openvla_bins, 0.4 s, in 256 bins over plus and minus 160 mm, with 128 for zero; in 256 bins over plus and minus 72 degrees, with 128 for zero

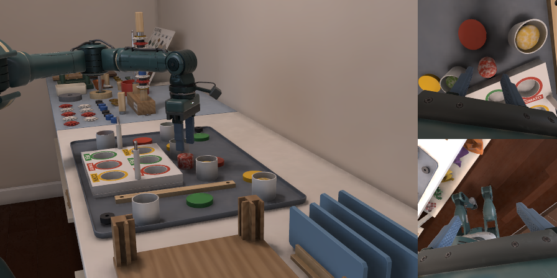R -415 -45 715, 2 96 29, -27 28 -92, 110. L -62 9 1286, 3 96 28, -35 28 -89, 55. Base. Camera 448, -2 -96 -29

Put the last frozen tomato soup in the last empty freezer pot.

128 128 128 128 128 128 255 129 131 129 128 128 128 128 128 128 128
